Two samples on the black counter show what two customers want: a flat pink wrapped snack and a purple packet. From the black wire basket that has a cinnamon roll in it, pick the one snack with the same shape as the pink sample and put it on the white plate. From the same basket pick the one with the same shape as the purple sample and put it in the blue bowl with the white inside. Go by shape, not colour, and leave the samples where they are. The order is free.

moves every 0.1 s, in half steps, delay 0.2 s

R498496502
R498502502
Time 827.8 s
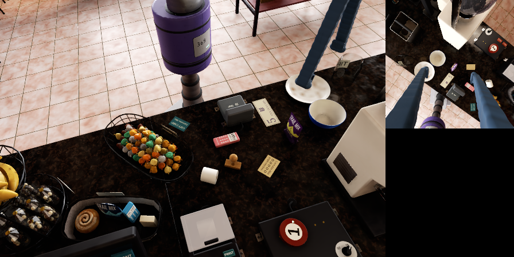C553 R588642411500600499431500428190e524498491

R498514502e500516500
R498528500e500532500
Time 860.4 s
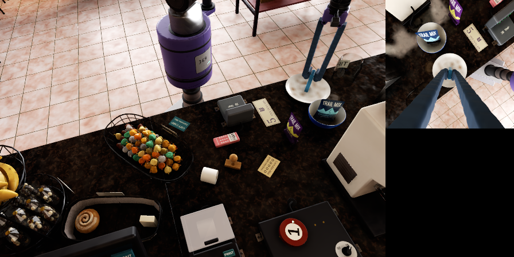C553 R614706470500600500413500549016e545528512

hold
R498496500500500500528
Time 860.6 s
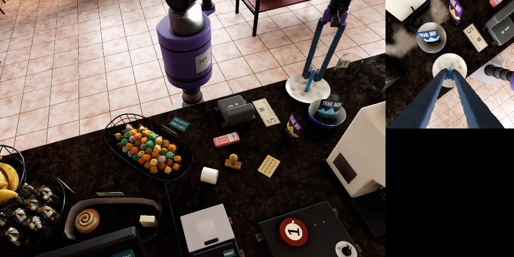C553 R615706470500600500413500549016e545528512

hold
hold
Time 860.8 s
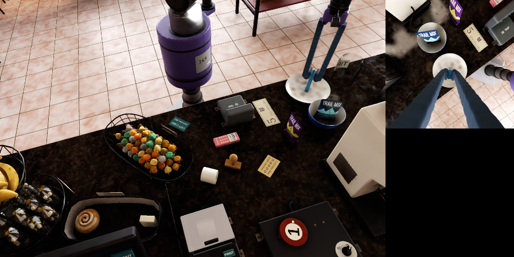C553 R615706470500600500413500549016e545528512

hold
R500498502
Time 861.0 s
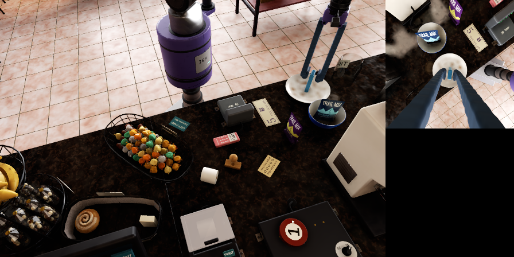C553 R614706470500600500413500549044e545528512

hold
R498484502
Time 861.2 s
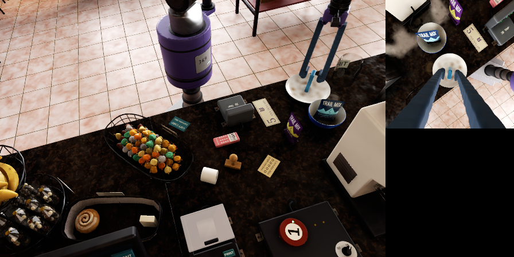C553 R615706470500600500413500549044e545528512

R498462500
R498438500
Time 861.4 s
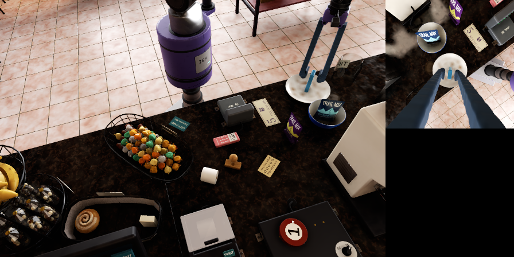C553 R615705470500600500413500549044e545528512

R498420502
R498414502
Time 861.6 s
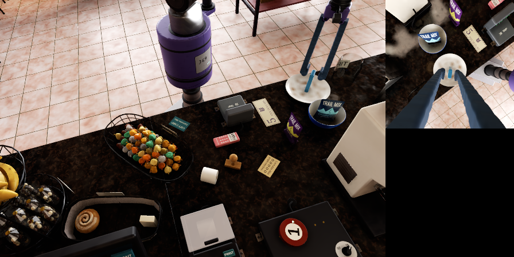C553 R615699470501600500413501549044e542525514

R498422502
R498436502
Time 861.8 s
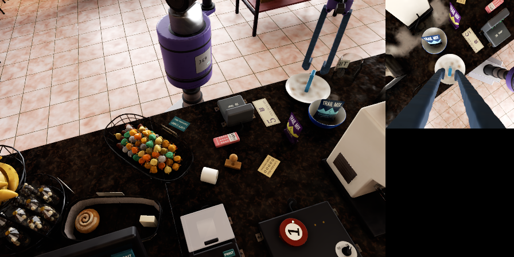C553 R615689470501600500413501549044e538522517

R500452500
R498468500
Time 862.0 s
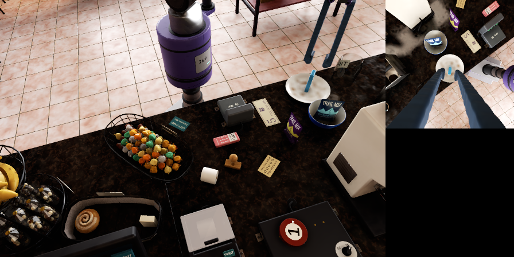C553 R615682470501600500413501549044e535520518

hold
R500496502
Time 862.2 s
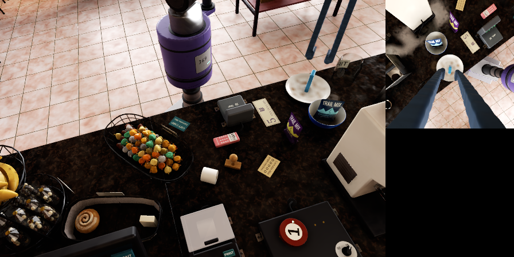C553 R614678470501600500413501549044e534519519

hold
hold
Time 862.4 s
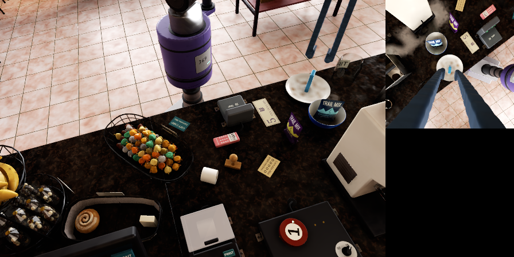C553 R614678470500600500413500549044e534519519

hold
hold
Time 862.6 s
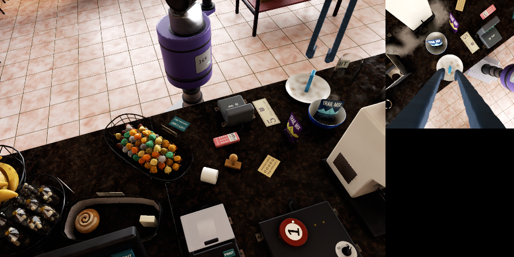C553 R615678470500600500413500549044e534519519

hold
hold
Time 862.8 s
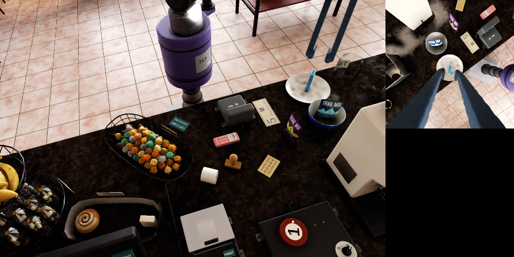C553 R615678470500600500413500549044e534519519

hold
hold
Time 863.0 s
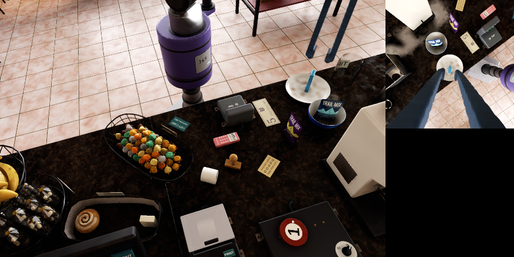C553 R615678470500600500413500549044e534519519

hold
hold
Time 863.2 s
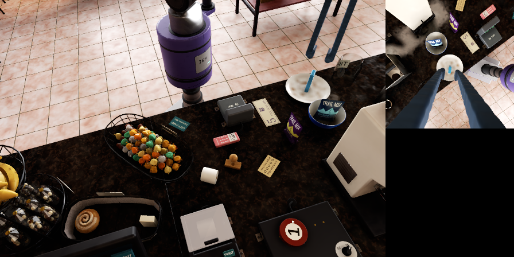C553 R615678470500600500413500549044e534519519

hold
hold
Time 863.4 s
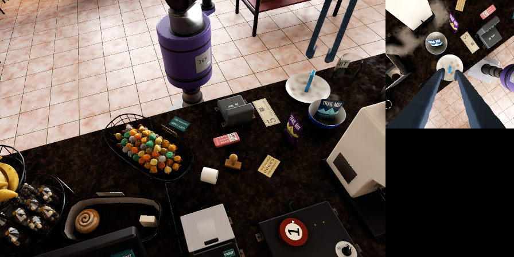C553 R615678470500600500413500549044e534519519

hold
hold
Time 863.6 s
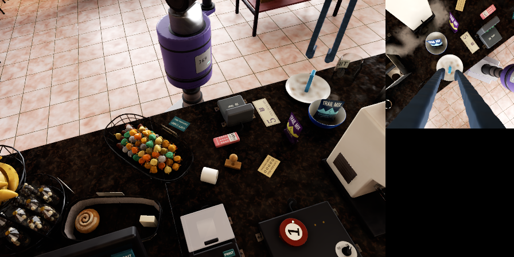C553 R615678470500600500413500549044e534519519

hold
hold
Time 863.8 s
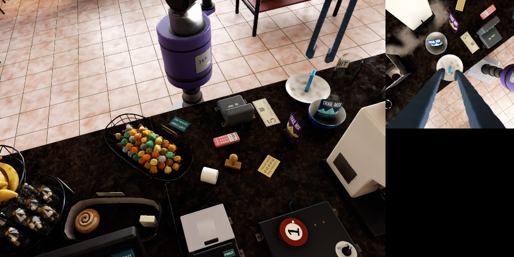C553 R615678470500600500413500549044e534519519

done
